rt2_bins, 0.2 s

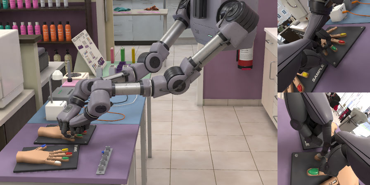R 684 -48 27, 4 4 -100, 86 51 6, 2, tips 15 33 109, 22 56 110, 5 45 63, -12 42 56, -28 40 51. L 639 14 43, 0 -13 -99, -66 74 -9, 0, tips 27 -83 88, 26 -110 121, 5 -41 64, -11 -37 59, -27 -37 55. Base. Camera 910 1621 739, -29 -91 -30, -95 32 -2

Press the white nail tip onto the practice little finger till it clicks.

0 128 128 127 128 128 128 254 128 128 128 128 128 128 128 128 128 128 128 128 128 128 128 128 127 127 129 130 128 255 128 128 128 128 128 128 128 128 128 128 128 128 128 128 128 128 128 128
